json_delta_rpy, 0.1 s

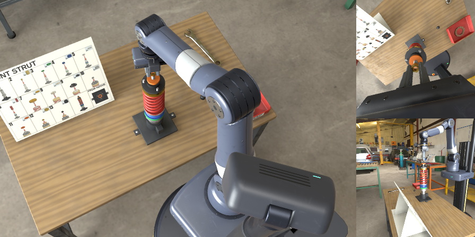R 486 -27 432, 0 0 -100, -48 -88 0, 18. Base. Camera -39 360 1584, 28 -28 -92, -64 -77 4

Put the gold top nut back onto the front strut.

{"arm": {"position": {"x": 0.0, "y": 0.0, "z": -4.2}, "grip": 0.12}}
